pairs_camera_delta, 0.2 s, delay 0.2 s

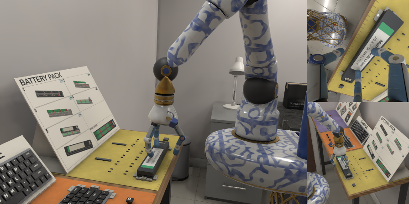R 25 149 858, -5 97 23, -97 -10 22, 75, tips 0 -46 147, 39 23 146, -39 23 146. Camera 378, 3 -97 -22

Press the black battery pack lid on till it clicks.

position x=+3 y=+15 z=+2 rotation rx=-0.4 ry=+0.5 rz=-0.4 grip=+1 index index_x=+0 index_y=+0 index_z=+0 middle middle_x=+0 middle_y=+1 middle_z=+1
